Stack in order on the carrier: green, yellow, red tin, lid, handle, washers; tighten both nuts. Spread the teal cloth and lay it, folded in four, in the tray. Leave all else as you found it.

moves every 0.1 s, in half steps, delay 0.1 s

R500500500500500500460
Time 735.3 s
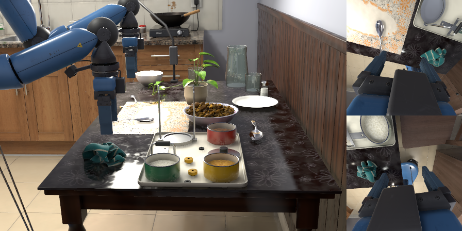C517 R459583506500600500501500400094e383543487 L464573621500600500501500400094e391539599

R493502485500500500460
R486504460500500500460
R475508435500500500460
R467512419500500500460 L499498498
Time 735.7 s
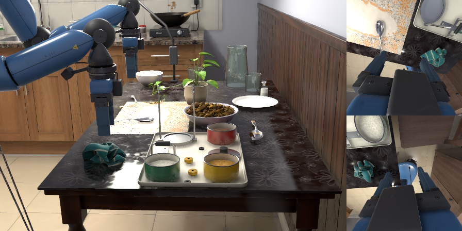C517 R457584500500600500501500400064e381543485 L464573622500600500501500400094e391539599

R465514413500500500469
R465514410
R465514410
R465514410
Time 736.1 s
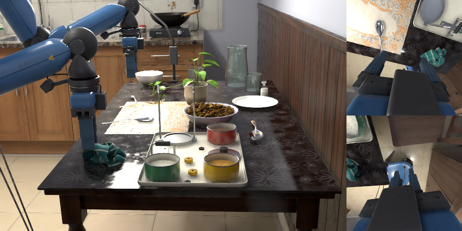C517 R449587480500600501501501400026e372546481 L464573621500600500501500400094e391539599

R465512410
R465514410
R466514411
R466512414
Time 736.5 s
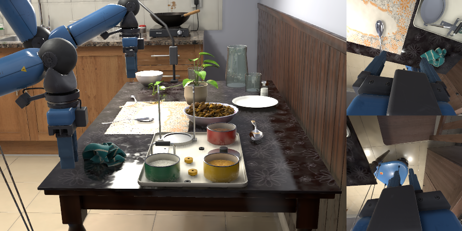C517 R442590461500600501501501400026e366546478 L464573621500600500501500400094e391539599

R472510428
R478508445
R488504466
hold
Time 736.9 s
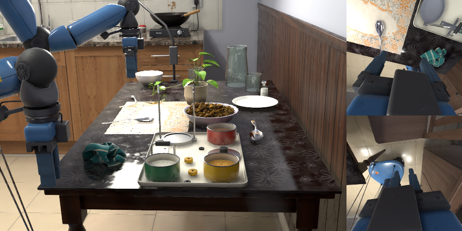C517 R436592446500600501501501400026e364547477 L464573621500600500501500400094e391539599

R500500497
hold
hold
B500503502
B501510506
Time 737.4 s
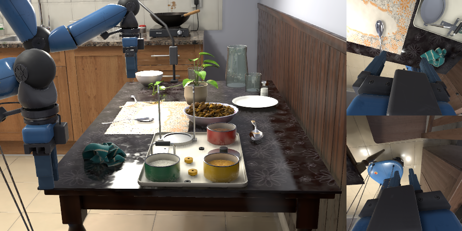C517 R436592446500600500501500400026e364547477 L464573621500600500501500400094e391539599

B501519511
B502529516
B502538521
B502546525
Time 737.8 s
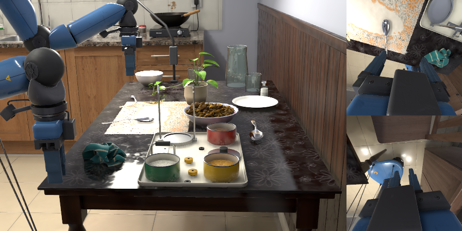C517 R439593455500600501504501400026e366547486 L461573632500600501504501400094e389539608

B502551529
B503556532
B502559533
B502560533
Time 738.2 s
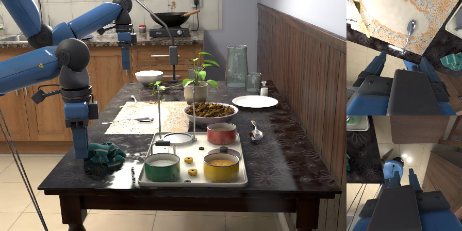C517 R446592488500600500513500401026e370547511 L453573666500600500513500401094e383539635

B502559534
B502557533
B502554530
B503548527
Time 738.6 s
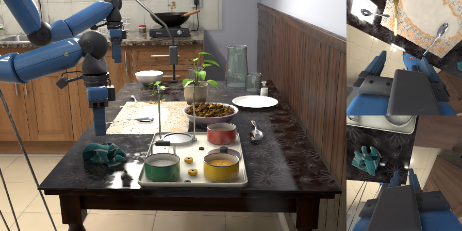C517 R450592525500600500523500403026e373547540 L439573703500600500523500403094e373539665

B502541524
B502533519
B501525514
B501515509
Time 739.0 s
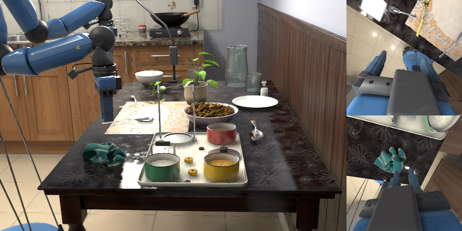C517 R450592553500600500530500405026e372547562 L427574729500600500530500405094e363539686

hold
B504499500
B510495500
B517493500
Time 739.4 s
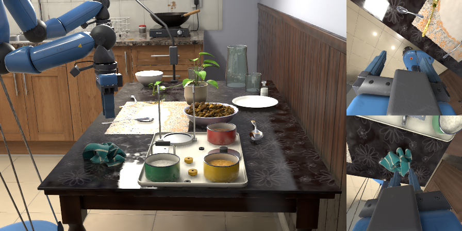C517 R451592558500600500532500405026e373547566 L424573734500600500532500405094e362539690

B523490500
B528489499
B531487500
B532486500
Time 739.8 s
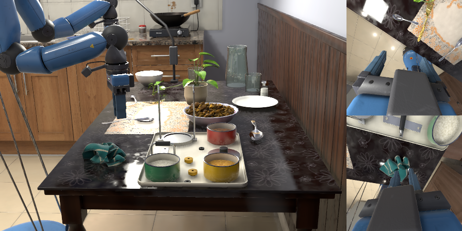C517 R461592557500600500532500405026e383547565 L434573733500600500532500405094e372539689

B533485500
B533486499
B532487500
B529488500
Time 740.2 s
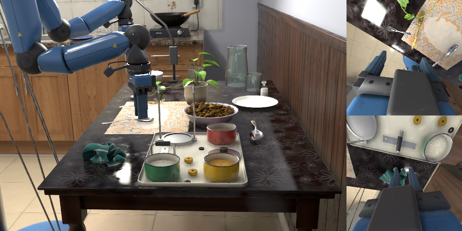C517 R477592555500600500532500405026e399547564 L450573731500600500531500405094e388539688

B525490500
B519492500
B512494500
B506497500
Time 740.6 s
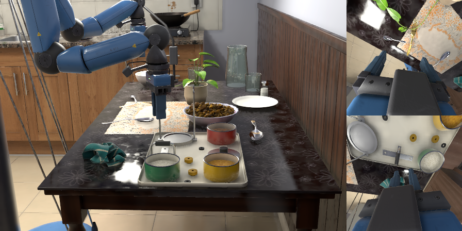C517 R490593555499600500532500405026e411547563 L463574731500600500531500405094e400539687

hold
hold
hold
hold
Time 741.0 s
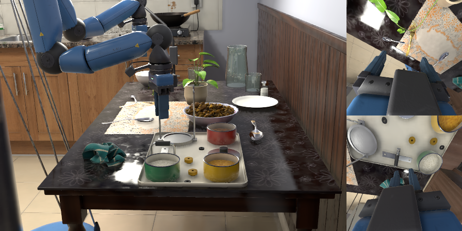C517 R490592554500600500532500405026e412547563 L464573730500600500531500405094e402539687

hold
hold
hold
hold
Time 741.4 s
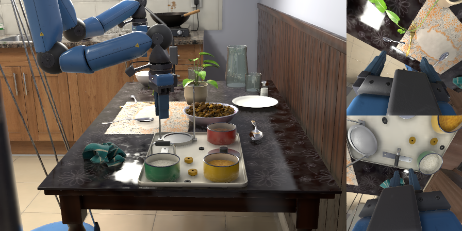C517 R491592554500600500532500405026e412547563 L464573730500600500531500405094e401539687

hold
R501506476
R504512451500502500500
R505518431
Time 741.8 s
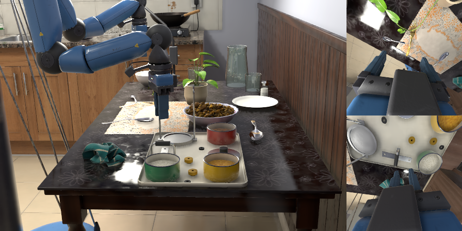C517 R491593552500600500532500405026e413547562 L464573730500600500532500405094e401539687

R505520418500502500500
R503522412
R503522412499502498500
R503520415499504498500
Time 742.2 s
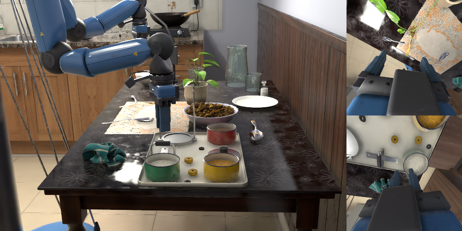C517 R492597535500600501530501405026e416546560 L464573730500600500531500405094e401539687

R504518422
R503516438
R503510453497502500500
R501506476
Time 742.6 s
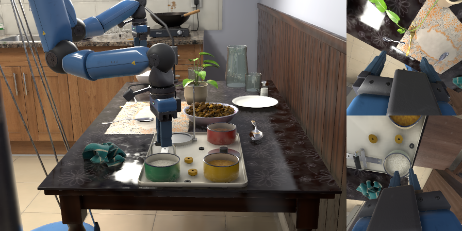C517 R493602519500600501529501404026e421545555 L464573730500600500532500405094e401539687

hold
hold
hold
hold
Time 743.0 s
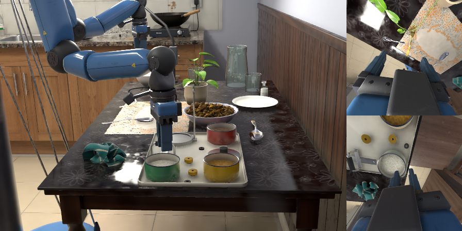C517 R493602516500600500528500404026e422545554 L464573730500600500531500405094e401539687

R503522497
R505546493501500502500
R503554495
R503548497
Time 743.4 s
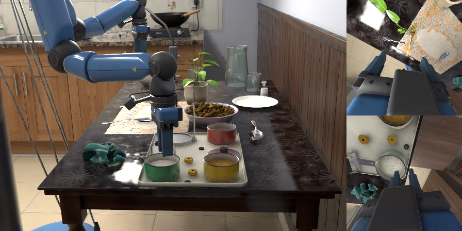C517 R493607515500600500528500404026e424544553 L464573730500600500531500405094e401539687

R502544499
R500538500
R498522501
hold
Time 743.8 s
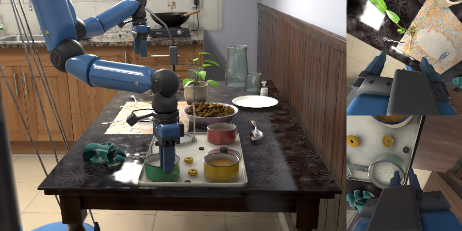C517 R494618515499600500528501404026e425544552 L464573730500600500531500405094e401539687

hold
hold
R500500500500500500474
hold
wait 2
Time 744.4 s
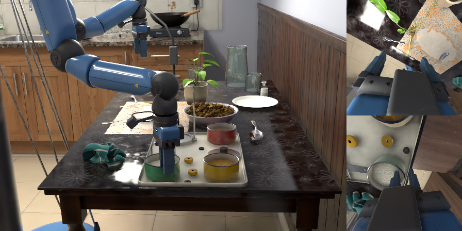C517 R494618515500600500528500404026e425544552 L464573730500600500531500405094e401539687

hold
hold
hold
hold
R501484504
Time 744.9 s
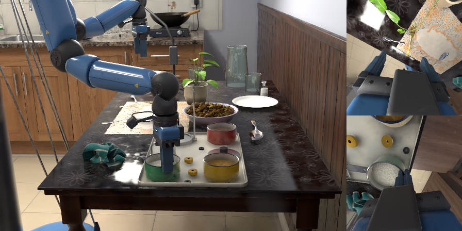C517 R494618515500600500528500404005e425544552 L464573730500600500531500405094e401539687

R500456513
R505440535500502500500
R510440566500506500500
R511448589500512500500
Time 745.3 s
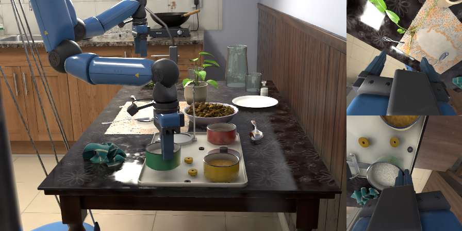C517 R495609520500600500526500404005e423545554 L464573730500600500531500405094e402539687

R510458598502520499500
R511472602503526500500
R512484604503530500500
R511494605503530500500
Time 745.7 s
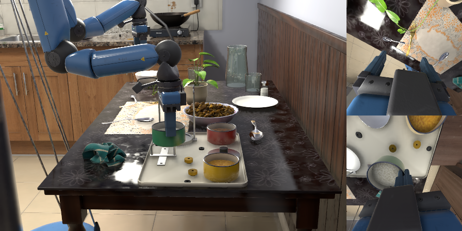C517 R497601542500600499511499401005e419546560 L464573730500600500532500405094e401539687

R508502602502526499500
R507506590502518499500
R504508571503512500500
R503504544503508500500
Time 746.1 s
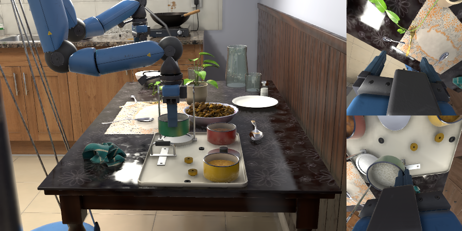C517 R499602563500600499494499400005e418546563 L464573730500600500531500405094e402539687

R502500519
hold
hold
hold
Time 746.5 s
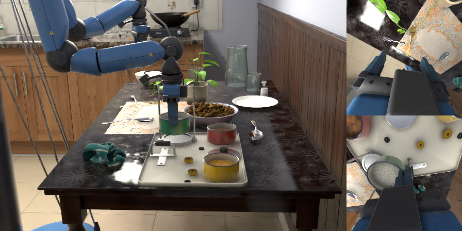C517 R499603567500600500491500400005e419546564 L464573730500600500531500405094e401539687

R503498529
R506500557
R506502570
R506508570
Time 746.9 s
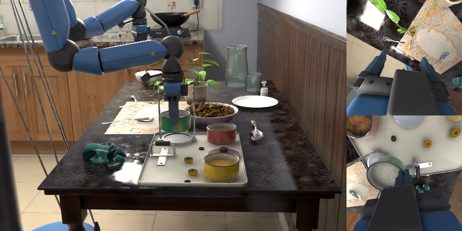C517 R500603574500600500491500400005e420546565 L464573730500600500532500405094e401539687

R506520555
R502534534
R500544516
R500544503
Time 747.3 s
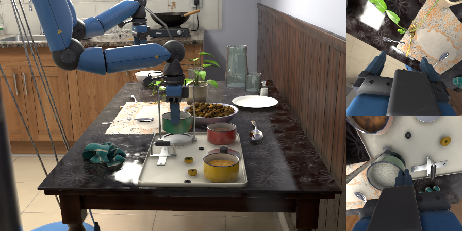C517 R501609585500600500491500400005e422545567 L464573730500600500531500405094e401539687

R500534500
R500522500
R500510500
R498502501
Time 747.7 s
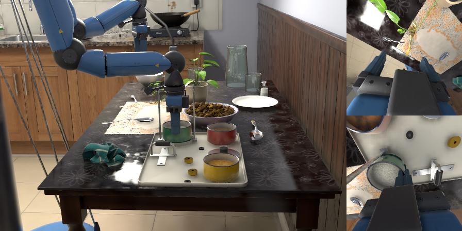C517 R501616585500600500491500400005e423545568 L464573730500600500531500405094e401539687

hold
hold
R500502500500500500521
hold
hold
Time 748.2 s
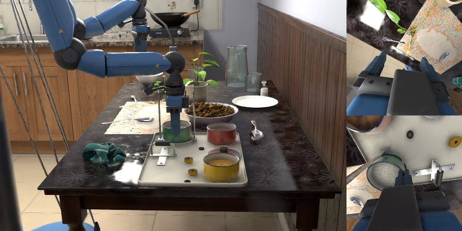C517 R501616585500600500491500400005e424545568 L464573730500600500531500405094e401539687

hold
hold
hold
R499494498
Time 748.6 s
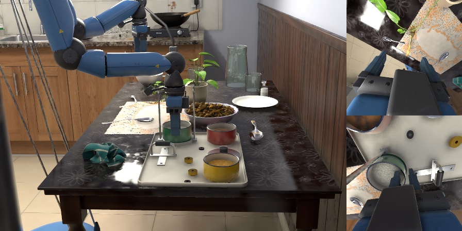C517 R501617585500600500491500400026e424545568 L464573730500600500532500405094e401539687

R499472496500502500500
R498452488500508500500
R498446466500530500500
R499452442500552500500
